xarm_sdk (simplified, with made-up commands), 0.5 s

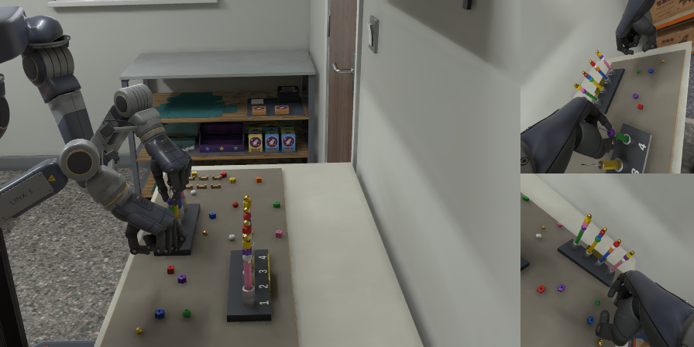R 423 -318 890, 0 0 -100, 100 1 0, 14, tips 17 26 106, 17 68 108, 7 44 74, -10 40 66, -21 39 59. L 415 -82 899, 0 0 -100, -77 64 0, 6, tips 15 -32 125, 16 -61 126, 6 -44 65, -10 -42 57, -22 -41 52. Base. Camera 631 -1271 1462, -1 92 -39, 100 0 -3
right.set_servo_cartesian([423.3, -318.3, 890.2, -179.9, -0.2, 90.4])
right.set_gripper_position(127)
right.move_thumb(17.5, 26.4, 106.4)
right.move_index(17.2, 68.0, 108.0)
right.move_middle(6.5, 43.6, 73.8)
right.move_ring(-9.9, 40.1, 65.8)
right.move_little(-21.4, 38.8, 59.2)
left.set_servo_cartesian([414.7, -81.8, 898.8, -179.9, -0.3, -129.5])
left.set_gripper_position(49)
left.move_thumb(15.0, -31.9, 124.7)
left.move_index(15.6, -60.9, 125.9)
left.move_middle(6.4, -44.1, 65.1)
left.move_ring(-10.3, -41.8, 57.3)
left.move_little(-21.6, -40.8, 52.4)
base.move(0.0, 0.0, 0.0)

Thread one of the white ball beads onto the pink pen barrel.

right.set_servo_cartesian([423.3, -318.3, 890.1, -179.9, -0.2, 90.4])
right.move_thumb(17.5, 26.5, 106.4)
right.move_middle(6.5, 43.7, 73.4)
right.move_ring(-9.9, 40.0, 65.8)
right.move_little(-21.1, 38.8, 59.2)
left.set_gripper_position(141)
left.move_thumb(15.0, -25.3, 124.6)
left.move_index(14.7, -68.6, 125.8)
left.move_middle(6.4, -43.0, 72.3)
left.move_ring(-10.3, -40.8, 61.3)
left.move_little(-21.6, -39.7, 57.7)
base.move(-0.2, 0.2, 0.0)
